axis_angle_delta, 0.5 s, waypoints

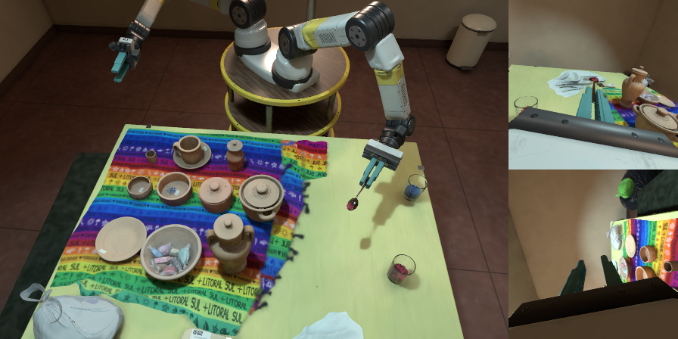R 693 -142 314, 71 71 -6, 5 -14 -99, 33. L 315 714 221, 95 28 -12, 29 -96 0, 8. Camera 976 1029 1089, -39 -51 -77, -78 62 -2

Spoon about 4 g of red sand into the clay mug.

right position: 0.0 0.0 0.0
left position: 6.5 -18.3 1.4; rotation: -0.01 0.01 -1.00 33.9; gripper: 0.0
